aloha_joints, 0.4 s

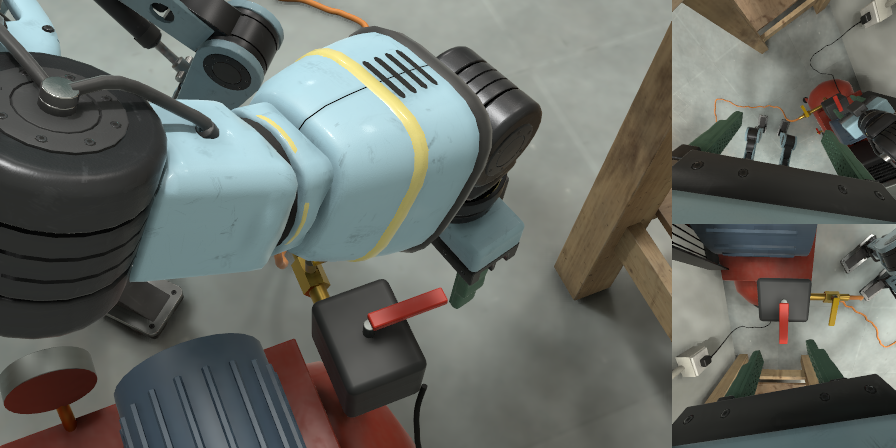R joints -38 140 53 109 -88 60 5, 503 -217 671, 1 1 -100, -86 51 0, 60. L joints 141 12 -81 88 -77 102 -101, 499 1 920, 0 0 -100, 0 -100 0, 110. Torso joints 240. Camera 554 -600 1374, -18 47 -86, 92 39 2
[2.456, 0.201, -1.419, 1.542, -1.338, 1.772, -1.757, 1.00, -0.670, 2.441, 0.930, 1.898, -1.529, 1.055, 0.091, 0.55, 0.240]

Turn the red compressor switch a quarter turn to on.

[2.456, 0.201, -1.419, 1.543, -1.338, 1.772, -1.757, 1.00, -0.764, 2.483, 0.882, 1.835, -1.598, 0.963, 0.320, 0.38, 0.240]
